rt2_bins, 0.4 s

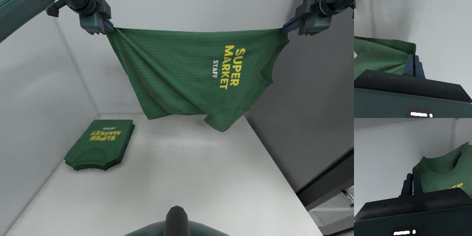R 675 -389 1396, 88 1 -47, -47 0 -88, 4. L 674 235 1399, 89 0 -46, 46 0 89, 3. Base. Head 0 38. Camera 116 0 1433, 79 0 -62, 0 -100 0

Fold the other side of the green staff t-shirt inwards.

0 142 127 124 128 125 126 240 142 128 125 128 125 128 255 128 128 128 128 128
